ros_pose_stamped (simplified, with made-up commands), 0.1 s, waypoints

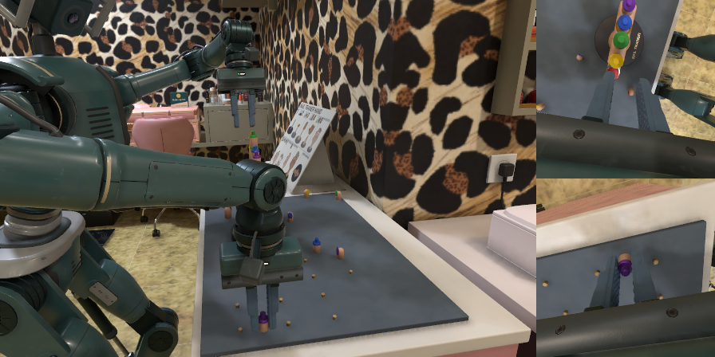R 406 -381 39, 0 0 -100, -100 0 0, 15. L 426 19 278, 1 -29 -96, -100 -3 0, 26. Base. Camera 355 -815 386, 14 95 -29, 99 -16 -3
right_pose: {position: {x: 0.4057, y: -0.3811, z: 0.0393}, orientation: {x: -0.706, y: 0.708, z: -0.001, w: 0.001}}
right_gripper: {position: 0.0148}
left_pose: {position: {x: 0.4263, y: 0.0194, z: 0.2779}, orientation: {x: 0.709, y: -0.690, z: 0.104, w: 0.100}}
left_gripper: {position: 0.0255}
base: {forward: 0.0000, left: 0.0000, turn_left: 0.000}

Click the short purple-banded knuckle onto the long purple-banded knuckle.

right_pose: {position: {x: 0.4111, y: -0.3349, z: 0.0844}, orientation: {x: -0.708, y: 0.706, z: -0.002, w: -0.001}}
right_gripper: {position: 0.0000}
left_pose: {position: {x: 0.4026, y: 0.0524, z: 0.2208}, orientation: {x: 0.728, y: -0.681, z: 0.055, w: 0.053}}
left_gripper: {position: 0.0328}
base: {forward: -0.0007, left: 0.0002, turn_left: 0.000}
